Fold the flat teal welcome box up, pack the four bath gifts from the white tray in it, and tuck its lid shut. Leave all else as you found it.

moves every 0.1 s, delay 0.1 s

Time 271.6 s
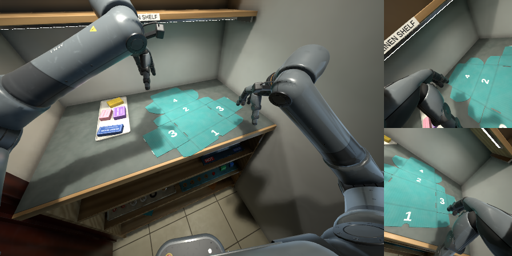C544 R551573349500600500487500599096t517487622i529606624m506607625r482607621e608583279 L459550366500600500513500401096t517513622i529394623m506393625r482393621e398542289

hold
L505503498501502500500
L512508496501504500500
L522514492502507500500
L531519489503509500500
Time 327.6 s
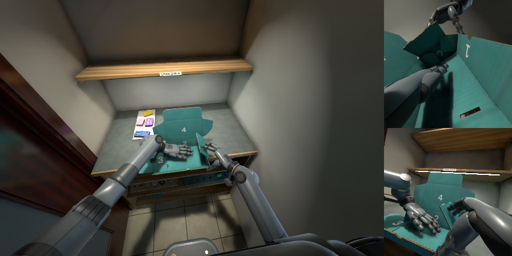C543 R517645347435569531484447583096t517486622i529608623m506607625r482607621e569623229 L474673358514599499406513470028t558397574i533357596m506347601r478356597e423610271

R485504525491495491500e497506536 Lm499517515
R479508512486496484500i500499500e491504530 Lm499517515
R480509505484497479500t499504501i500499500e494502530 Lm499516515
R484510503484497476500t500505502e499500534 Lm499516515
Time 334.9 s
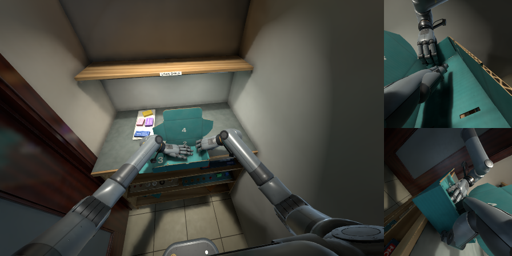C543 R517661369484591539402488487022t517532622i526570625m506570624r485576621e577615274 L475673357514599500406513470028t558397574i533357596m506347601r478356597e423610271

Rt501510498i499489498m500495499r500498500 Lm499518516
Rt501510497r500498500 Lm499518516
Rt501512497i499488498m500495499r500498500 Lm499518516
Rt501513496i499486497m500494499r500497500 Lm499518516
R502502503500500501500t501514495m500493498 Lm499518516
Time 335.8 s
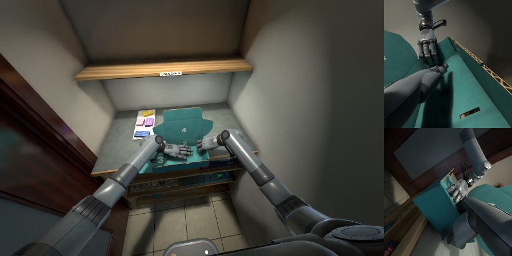C543 R517661369480590539402484486017t517534622i525568625m506567625r485570621e577615273 L475673357514599500406513470028t558397574i533357596m506347601r478356597e423610271

R501500503501500503500t502519493i499484496m500492497r500497499 Lm499518516
R500500503500500502500t502520493i499485496 Lm499518516
Lm499518516
R499499503500500501500t503521491i499485495m500492497r500498500 Lm499518516
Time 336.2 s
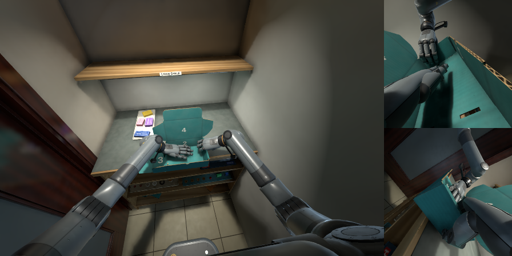C543 R517661369478589540403482486012t517536621i525564624m506565624r486567620e577615273 L474673357514599500406513470028t558397574i533357596m506347601r478356597e423610271

Rt503522491i499485495m500492497 Lm499518516
Rt503523490i499485494m500491497 Lm499518516
Rt503523490i499486495r500498500 Lm499518516
R496499502t503524489i499487495m500493498r500498500 Lm499518516
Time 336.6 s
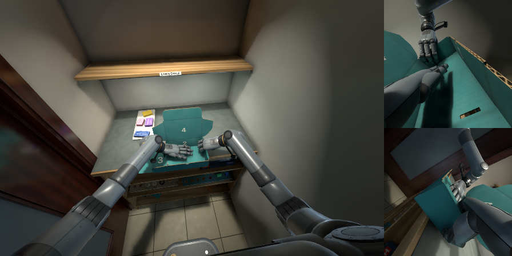C543 R518661369477589540403481486004t517539621i525559623m506561623r486565620e577615273 L474673357514599500406513470028t558397574i533357596m506347602r478356597e423610271

R496499502501500500500t503520492i499490497m500494499 Lm499518516
R496499501504500499500t502514495i500494498m500497499 Lm499518516
R496500501507500497500t501509497i500496499m500498499 Lm499518516
R496501501510501495500t500506498i500498499m500499499 Lm499518515
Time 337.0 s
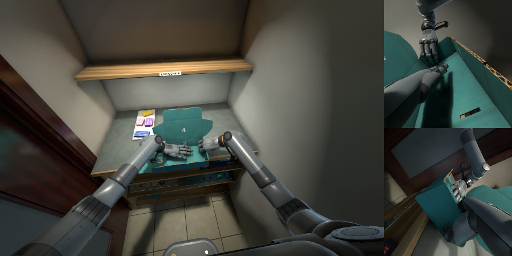C543 R517661369480587545402485486005t517538622i525559623m506561624r486564620e577616271 L474673357514599500406513470028t558397574i533357596m506347602r478356597e423610271

R496501500514501493500t500504499i500500501m499500500r500501501 Lm499518515
R496502500516501492500t500502499i500501500 Lm499517515
R497503500517501492500t499502499m500501500 Lm499518516
R497504500515500493500t499502500i500499500m500499500 Lm499518516
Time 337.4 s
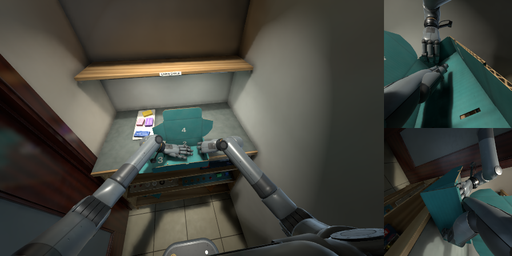C543 R517661369490576564401499486008t517536622i525560624m506561624r486565621e578618263 L474673358514599500406513470028t558397574i533357596m506347601r478356597e423610271

R497504501512500494500t499503499r500499500 Lm499518516
R498505502507500496500 Lm499518516
R499507501504500498500t499503499i500499500 Lm499518517
R499509501e495504494 Lm499518517
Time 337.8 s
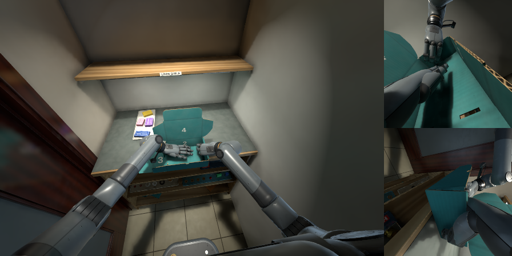C543 R517661369495569572401507486007t517536622i525560624m506560624r486564621e578619260 L474673358514599499406513470028t558397574i533357596m506347601r478356596e423610271

R499510501e495503495 Lm499518517
Rt500502500i500498500e498502496 Lm499519517
Lm499518516
Lm499518516
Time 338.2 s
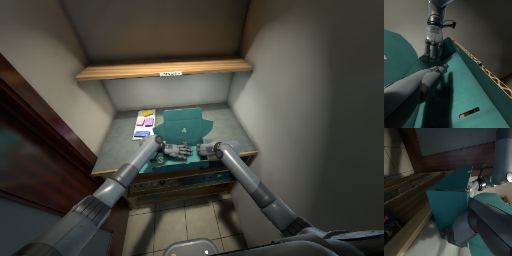C543 R517661369495569572401507486008t517535623i525559625m506560624r486564621e577620260 L474673358514599500406513470028t558397574i533357596m506347601r478356596e423610271

Rt501503499 Lm499518516
Rt501504499 Lm499518516
Ri500499499 Lm499518516e511500505
L498514497m499518516e518503503
Lm499519516e521503503
Lm499519516
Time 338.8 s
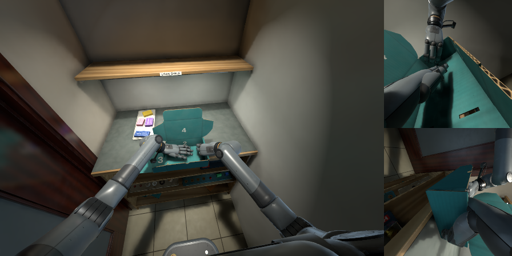C543 R517661369495569572401507486007t517535623i525559624m506560624r486564621e577620260 L474673358514599500406513470028t558397574i533357596m506347601r478356596e428612270

Lm499518516
L497515497m499518516
Lm499518516
Lm499518516
Lm499518516
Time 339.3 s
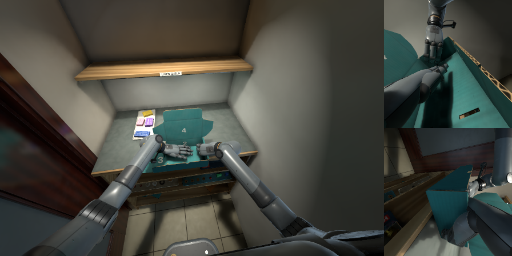C543 R517661369495569572401507486007t517535623i525559624m506560624r486564621e577620260 L474674358514599500406513470028t558397574i533357596m506347601r478356596e428612270

Rt501511497i500494499m500498500r500499500 Lm499518516
R500510501502500499500t502521492i499489496m500494498r500497499 Lm499518516
R500511501502500497500t504530486i499484493m500492497r500496499 Lm499518516
R499512501501500496500i499484493r500496499 Lm499518516
R499512501501500496500i499483493m500493497 L497510497m499518516
R500513501501500496500r500498500 L497503497m499518516
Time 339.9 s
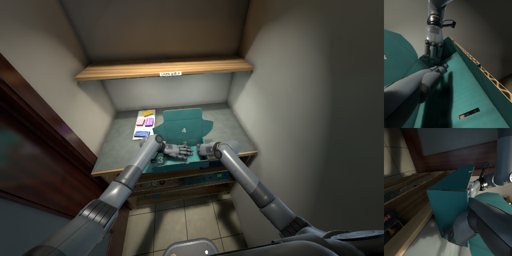C543 R517661369498569572401511487004t516538622i525558624m506558623r486560620e576620261 L474674358514599500406513469028t558397574i533357596m506347601r478356596e428612270

R500513501r500498500 L498495497m499518516
L498490498m499516515
R500513501 L490482494497499504500m499514512e484500494
Rr500498500 L479471486498495504500m499508506e472505479
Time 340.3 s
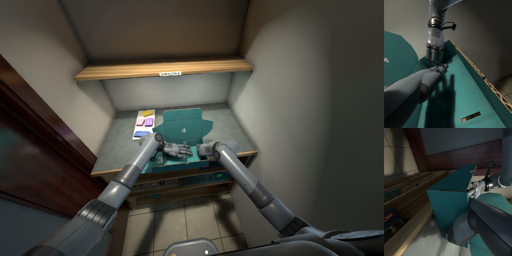C543 R517661369499569572402513487003t516538622i525558624m506558623r486558620e576620260 L474669356512599496405511470022t558397574i533357596m506359613r478356597e425612268

L473464480499492504500m499493494
L471461478500490503500m500484486
Rr500498499 L472464480499489503500m500485486
L474470483499488502500m500492492
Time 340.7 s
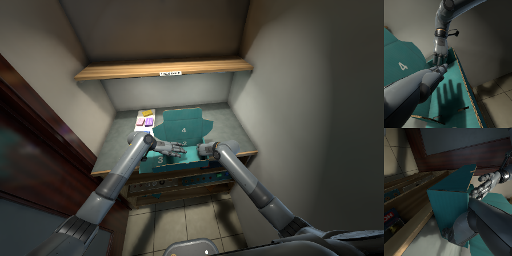C543 R517661369499569573402513487003t516538622i525558624m506557623r487557620e576620260 L463652347508600498409506458025t558397574i533357596m506353608r478356597e414615255

L476478486499486501500m500496495
L477486489499483500500
L478491493498482500500
L479493495498481500500
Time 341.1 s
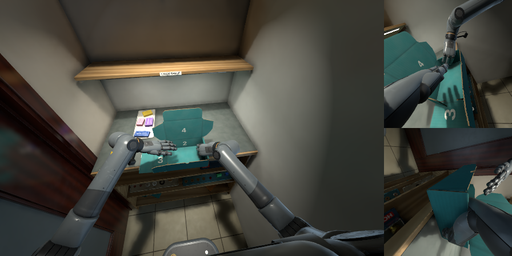C543 R517661369499569573402513487003t516538622i524558624m506557623r487556620e576620260 L452643340507600499421505438028t558397574i533357596m506348602r478356597e410617244

L480494496499481499500
L481494496499482499500
L482494499499482500500e507505485
L484494502499483500500
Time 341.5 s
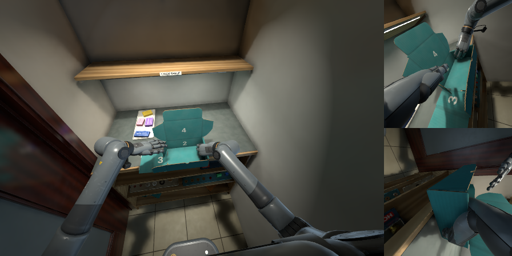C543 R517661369499569573402513487003t516538622i524558624m506557623r487556620e576620260 L445640337509600499439505421028t558397574i533357596m506347601r478356597e410618237

L487494512499487500500
L492495525499493500500
L496497534500497500500
L499500535
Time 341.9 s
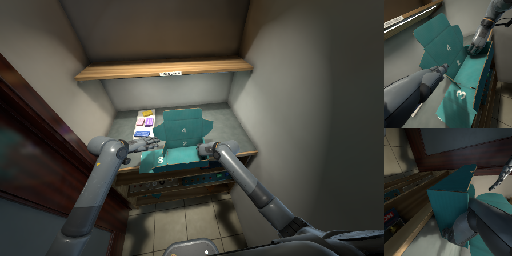C543 R517661369499569573402513487003t516538622i524558624m506557623r487556620e576620260 L439637343509600500456504410028t558397574i533357596m506347601r478356597e412618242

L500502531501500500500m500500501
L501502526
L496506513499503500500m500499499
R501512501500499499500 L488513496496506501500
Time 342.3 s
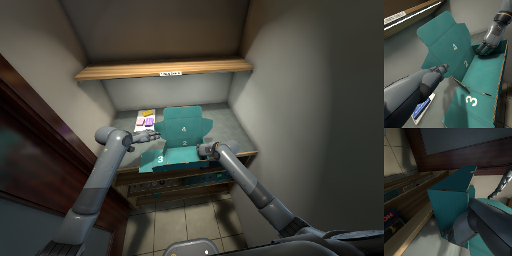C543 R517661369500569573402513487003t516537622i524558624m506557623r487556620e576620260 L439637354509600501455505411027t558397574i533357596m506349604r478356597e412616250

L481522483493509503500m500498498
L478527479491511504500m500498498
L480532485491511504500m500499499
L485537494491510503500m500499499
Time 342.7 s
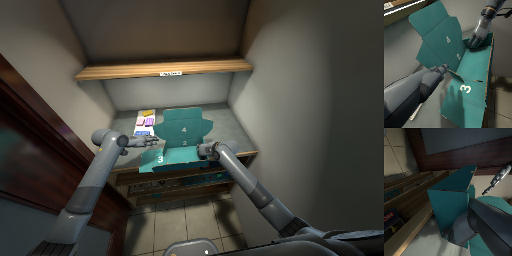C543 R517661369500569573402513487003t516538622i524558624m506557623r487556620e576620260 L431646346504599490443494418029t558397574i533357596m506346601r478356597e407614247

L499530496493510502500
L517514492495512500500
L529502494496514499500m500499498
L534500503495516498500
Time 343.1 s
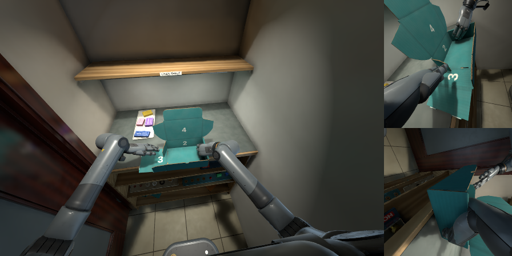C543 R517661369500569573402513487003t516538622i525558624m506557623r487556620e576620260 L433655342500598480430486430029t558397574i533357596m506346600r478356597e408613250

L537501509494516497500
L539501510493514496500
L535501516493512497500m500499498
L525501531494511498500
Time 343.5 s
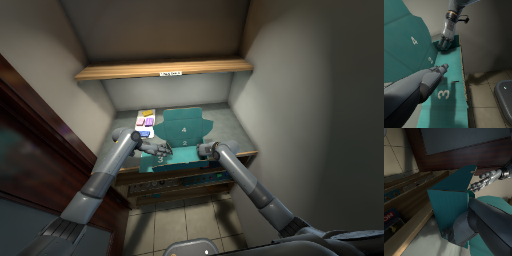C543 R517661369500569573402513487003t516538622i525558624m506557623r487556620e576620260 L449655344499596472416484449027t558397574i533357596m506348604r478356597e413610264

L511496527498507499500m500497496
L496489503502501499500
L487481479505494499500
L486475467507488500500r500499500e482520452
